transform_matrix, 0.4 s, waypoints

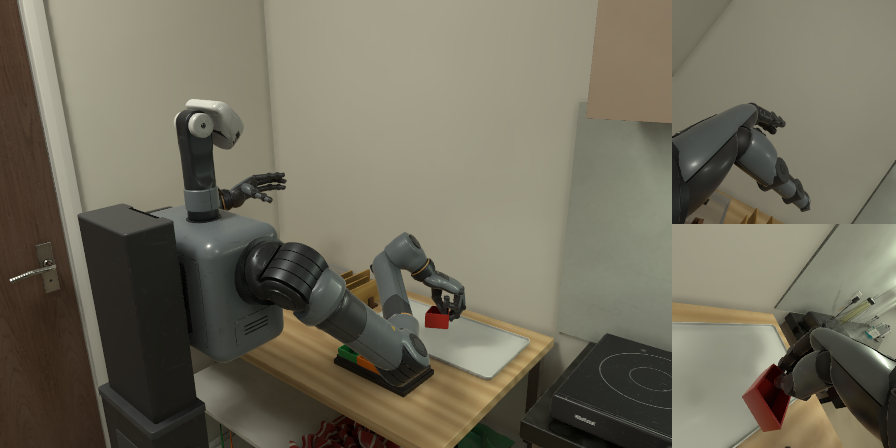R 614 -214 113, 3 -5 -100, 63 -77 6, 0, tips 17 41 123, 24 54 124, 6 52 124, -13 42 57. L 520 340 388, 49 -87 -8, -84 -44 -32, 96, tips 17 13 122, 29 -106 123, 6 -107 125, -18 -107 121. Base. Camera -517 -899 795, 69 66 -31, 68 -73 -3
right matrix: 0.776 0.630 0.030 0.614 0.630 -0.775 -0.053 -0.214 -0.010 0.060 -0.998 0.113; gripper: 0.000; thumb: 0.017 0.041 0.123; index: 0.024 0.054 0.124; middle: 0.006 0.052 0.124; ring: -0.013 0.042 0.057
left matrix: -0.239 -0.838 0.490 0.520 -0.222 -0.444 -0.868 0.340 0.945 -0.317 -0.080 0.388; gripper: 0.096; thumb: 0.017 0.013 0.122; index: 0.029 -0.106 0.123; middle: 0.006 -0.107 0.125; ring: -0.018 -0.107 0.121
base: 0.000 0.000 0.000

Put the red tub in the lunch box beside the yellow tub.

right matrix: 0.435 0.899 0.042 0.586 0.900 -0.434 -0.032 -0.177 -0.011 0.052 -0.999 0.121; thumb: 0.022 0.073 0.105; index: 0.023 0.037 0.117; middle: 0.006 0.036 0.114; ring: -0.013 0.041 0.058
left matrix: -0.239 -0.838 0.491 0.520 -0.222 -0.445 -0.868 0.341 0.945 -0.316 -0.080 0.388
